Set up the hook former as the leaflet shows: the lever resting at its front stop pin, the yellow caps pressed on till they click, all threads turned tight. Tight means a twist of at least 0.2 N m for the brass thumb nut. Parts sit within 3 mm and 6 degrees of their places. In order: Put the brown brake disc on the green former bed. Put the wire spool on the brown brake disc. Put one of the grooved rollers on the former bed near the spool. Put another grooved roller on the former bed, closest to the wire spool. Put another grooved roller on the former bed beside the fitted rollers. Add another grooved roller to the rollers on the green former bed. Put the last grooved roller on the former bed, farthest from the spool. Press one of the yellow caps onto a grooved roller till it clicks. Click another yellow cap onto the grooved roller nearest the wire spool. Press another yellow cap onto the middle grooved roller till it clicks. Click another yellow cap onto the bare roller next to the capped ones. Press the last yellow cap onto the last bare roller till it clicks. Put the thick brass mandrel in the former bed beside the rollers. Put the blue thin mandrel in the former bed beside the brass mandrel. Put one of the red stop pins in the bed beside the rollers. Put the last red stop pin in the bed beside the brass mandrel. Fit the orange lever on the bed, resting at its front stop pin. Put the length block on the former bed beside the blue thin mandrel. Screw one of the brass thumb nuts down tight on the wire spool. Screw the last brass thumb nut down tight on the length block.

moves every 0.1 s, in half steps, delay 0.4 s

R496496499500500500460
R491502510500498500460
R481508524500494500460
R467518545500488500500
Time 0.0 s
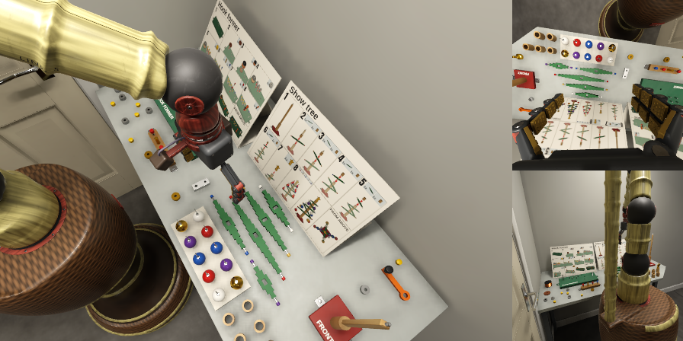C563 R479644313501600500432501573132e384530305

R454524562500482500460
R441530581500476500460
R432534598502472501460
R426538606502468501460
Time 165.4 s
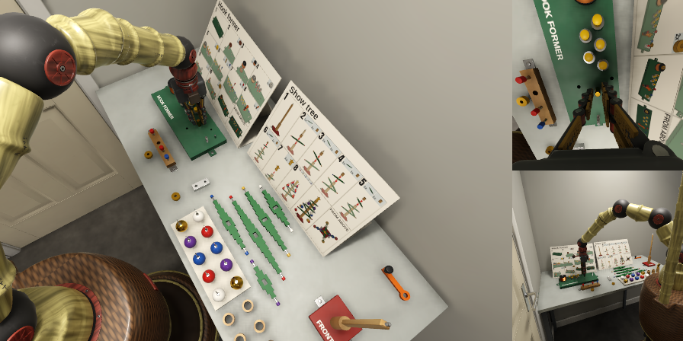C563 R450705401501600501589499545018e422572320

R439486404498516501500
R435504397498518501500
R441516405500516500500
R453522423500512500500
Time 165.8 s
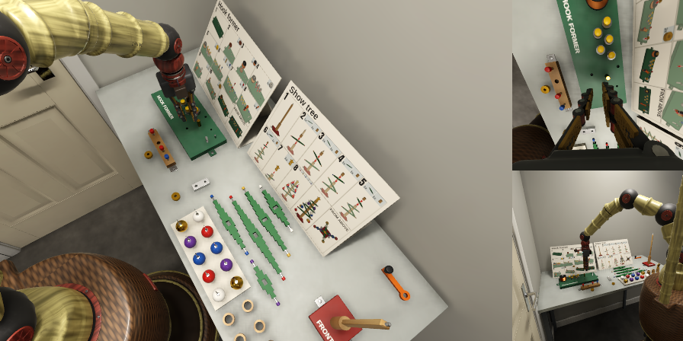C563 R443692390501600502592498540025e416559308

R464526442498508501500
R477524463498506501500
R489516480
R496508491
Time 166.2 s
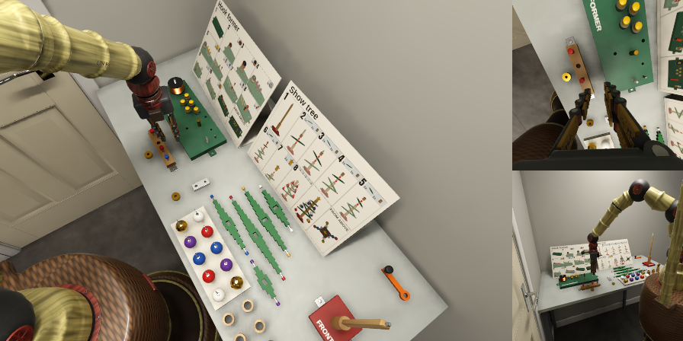C563 R431695371501600502596498529028e410552297

hold
hold
hold
R499508498
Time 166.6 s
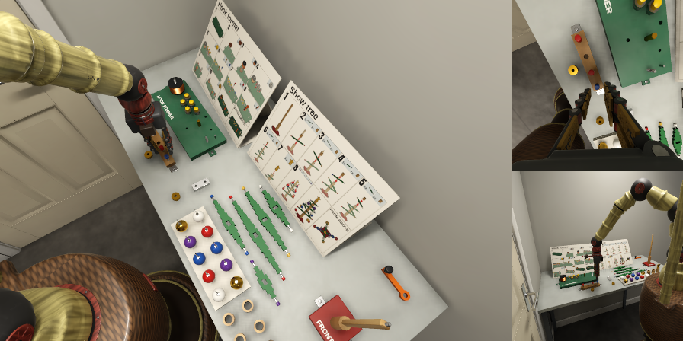C563 R428699366501600501596499526028e409552297

R499520498
R499530496
R501530498
R499526496
R499522496500500500472
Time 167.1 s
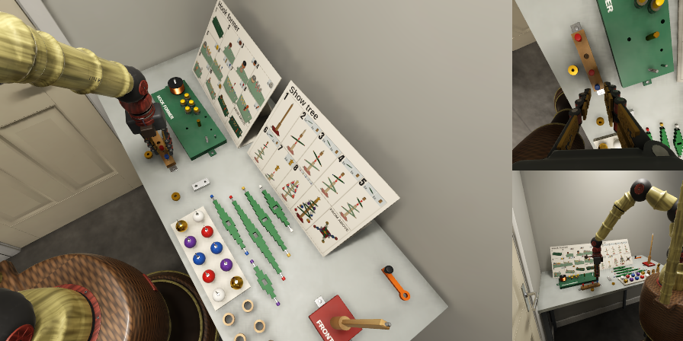C563 R427702366501600501596499526028e409554299

R499512498
R499506498
hold
hold
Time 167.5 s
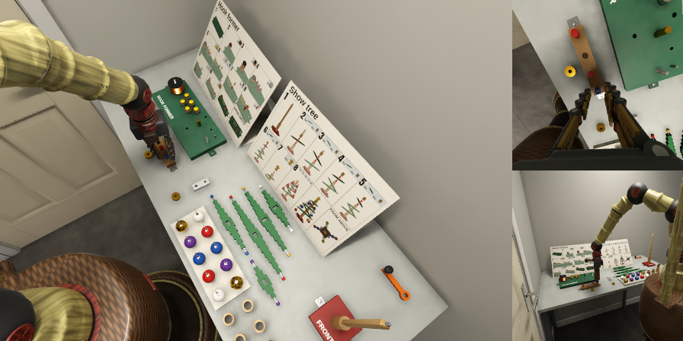C563 R427708366501600501596499527028e410557302

hold
hold
hold
hold
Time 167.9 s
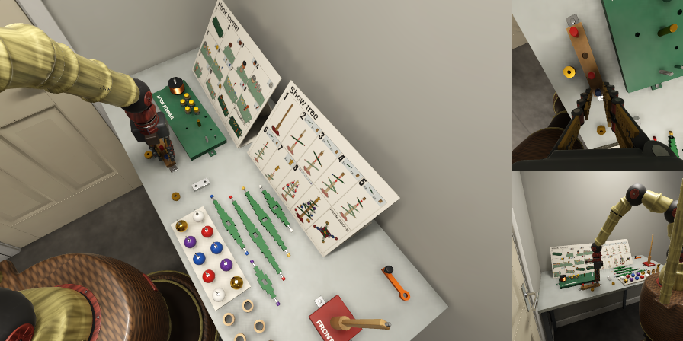C563 R427709366501600501596499527015e410558303

hold
hold
hold
R501490498
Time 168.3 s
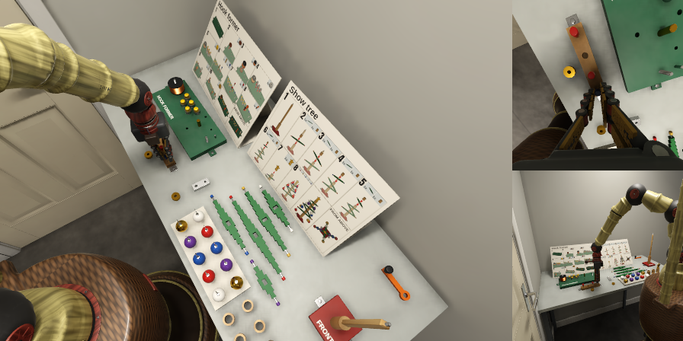C563 R427709366501600501596499527011e410558303

R501482498
R501474498
R501468498
R506464502
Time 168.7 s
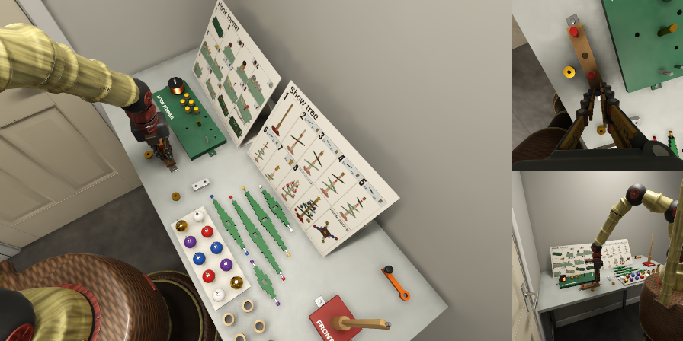C563 R427709366501600501596499527011e410558302

R512464508
R524466519
R537468533
R552474545
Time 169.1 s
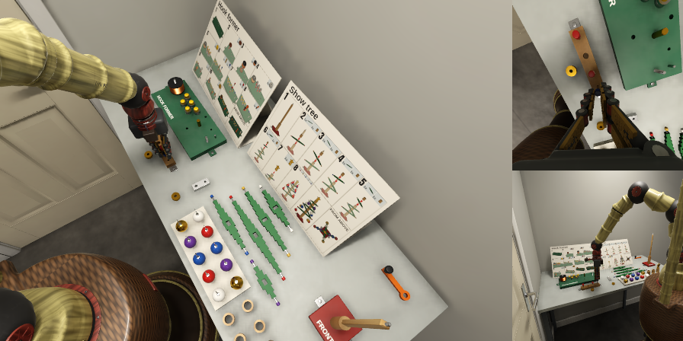C563 R428703366501600501596499527011e410555299

R562480554
R572488563502500501500
R577494567
R574502564
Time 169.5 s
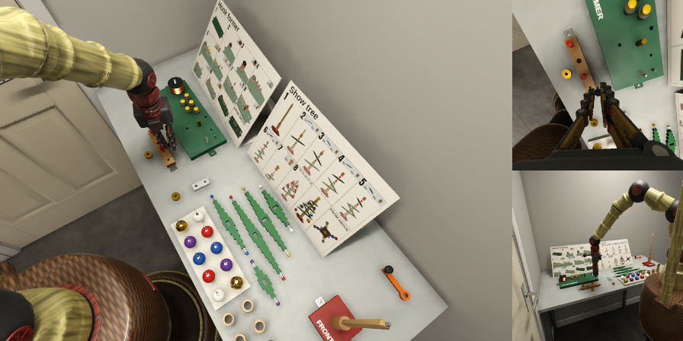C563 R435697373500600501596499526011e413555301

R567510558
R555516548
R542520536
R529520524
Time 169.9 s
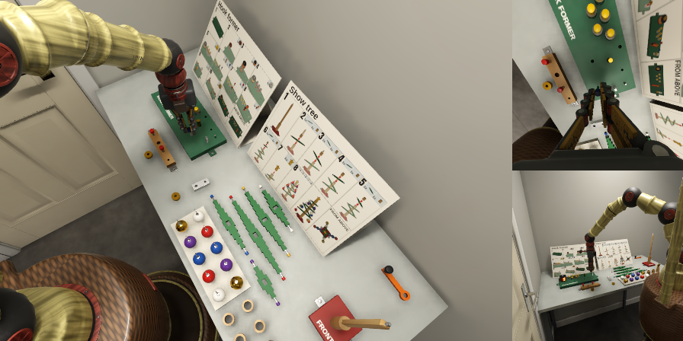C563 R451697387499600500596500526011e421562310

R518520511
R508512502
R501506498
hold
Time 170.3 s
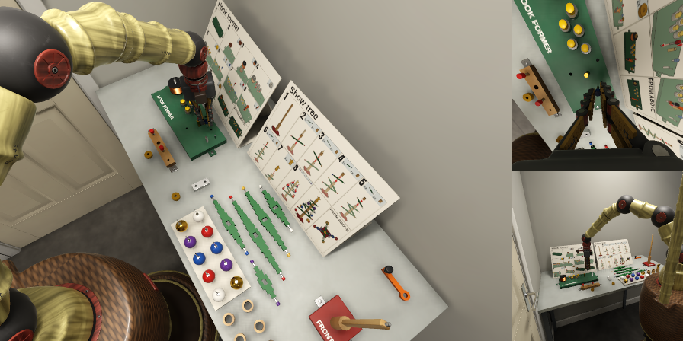C563 R460701396500600501596500527011e427570317

R499498498500502500500
hold
R501496498500500500500
hold
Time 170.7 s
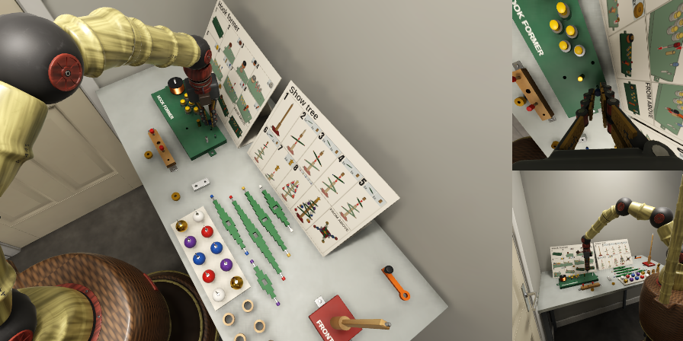C563 R461704397500600501596499526011e427572318

hold
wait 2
R499498496
R499502496
R501504496
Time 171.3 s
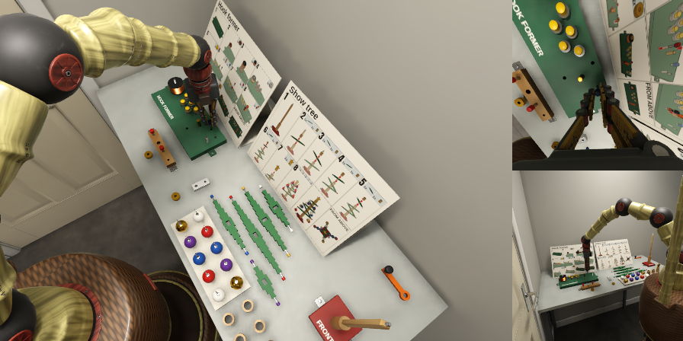C563 R461704397500600501597499526011e427572318

R501504498
R501504498
R499502498
hold
R497500495
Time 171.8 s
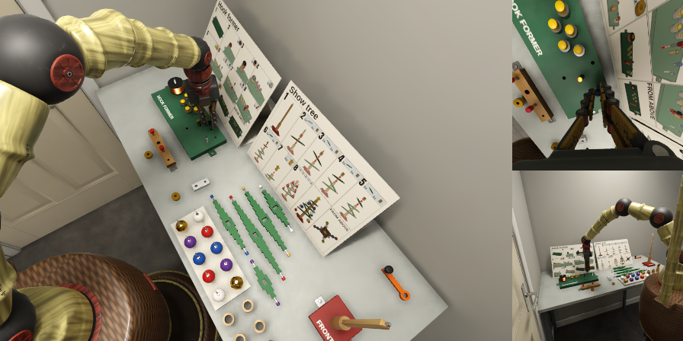C563 R462705397500600501597499526011e428573318

hold
R502502494
hold
R501504496
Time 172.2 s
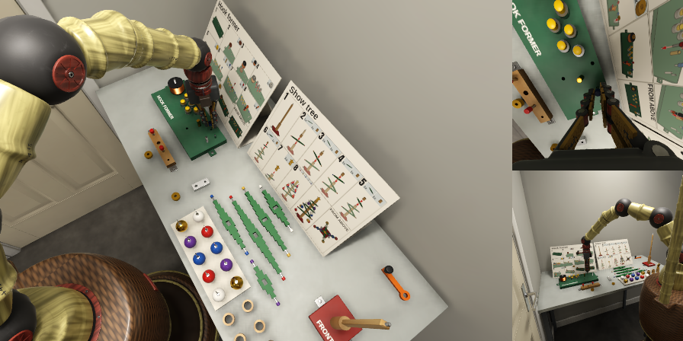C563 R461706397501600501597499526011e428573318

R499508496
R499510496
R499496498
hold
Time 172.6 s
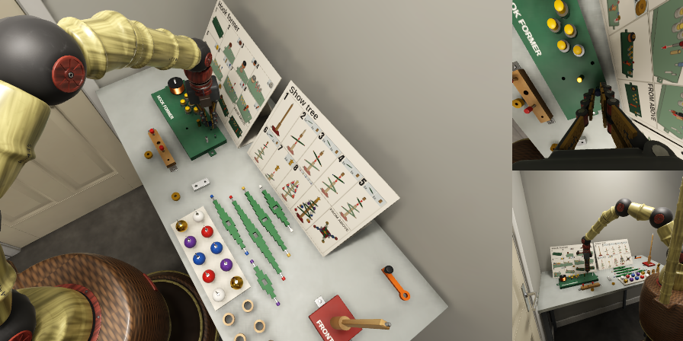C563 R461706397500600501597499526011e428573318

hold
hold
hold
hold
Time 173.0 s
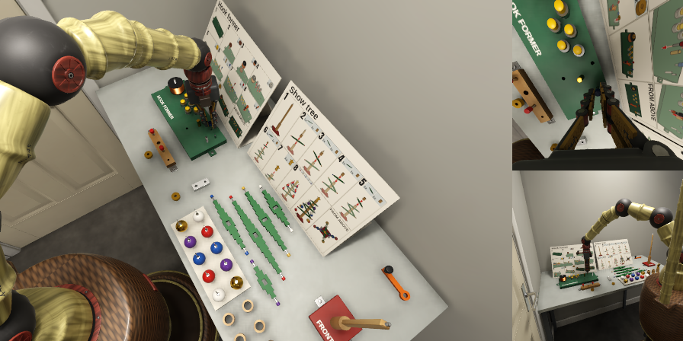C563 R461706397500600501597499526011e428573318

hold
R499496496
hold
hold
R499496496
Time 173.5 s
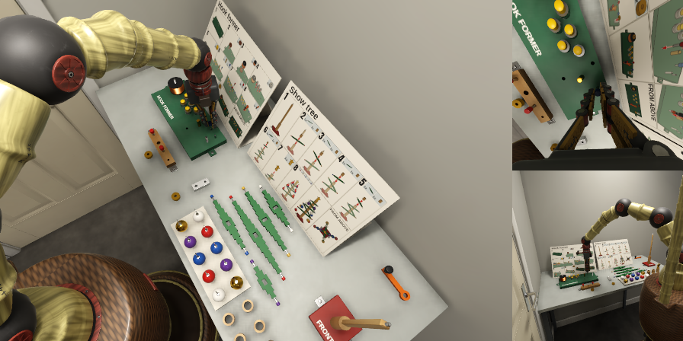C563 R461706397500600501597499526011e428573318

R499498496
R499498496
R501496496
hold
R502496499
hold
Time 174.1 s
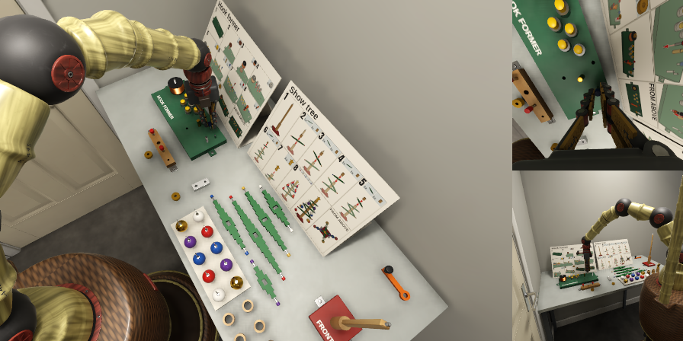C563 R461706396500600501597499526011e428573318

hold
R500498500
R498498499
hold
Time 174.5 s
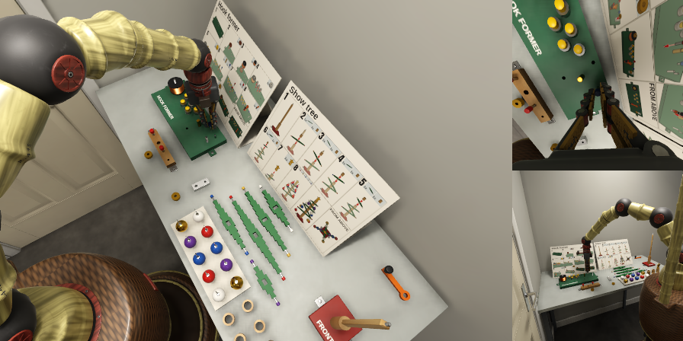C563 R461706397500600501597500526011e428573318

R499500496
R501502496
R501504496
R501504496
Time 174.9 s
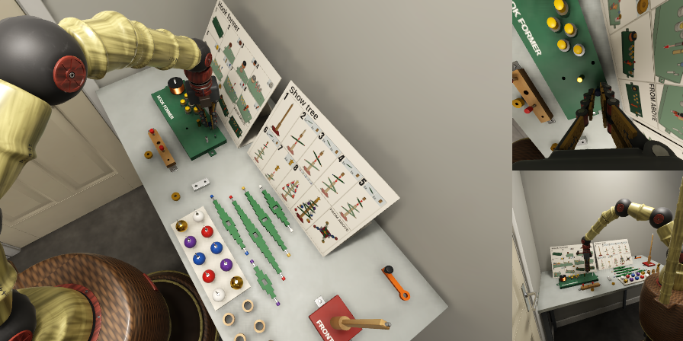C563 R461706397500600501597500526011e428573319

R501506498
R501506498
R499506498
R499502498
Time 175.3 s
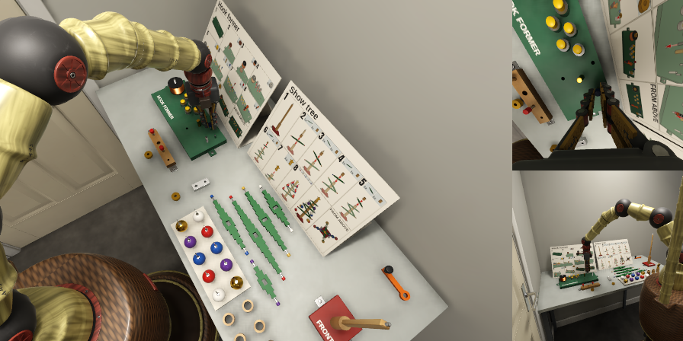C563 R461707397500600501597500526011e428574319

hold
hold
R501500496500500500510
R501500496500500500508
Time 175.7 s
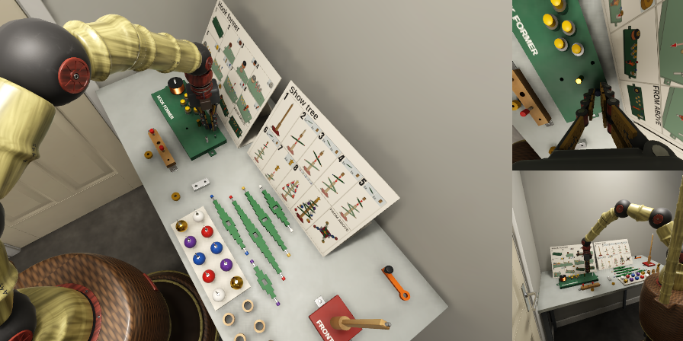C563 R461709397500600501597499526011e428575319

hold
hold
hold
hold
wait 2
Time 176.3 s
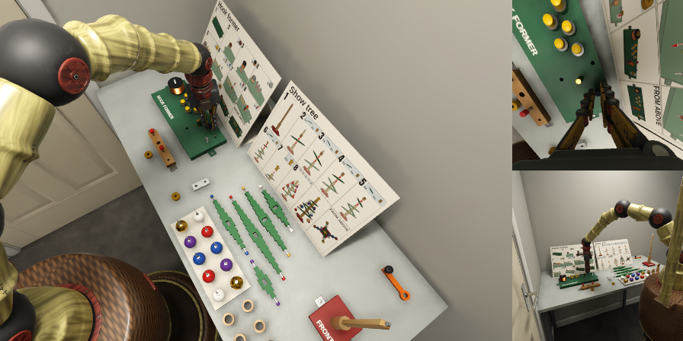C563 R461709397500600501597499526013e428575319

R499486498
R499466498
R495454495500500500509
R483456487
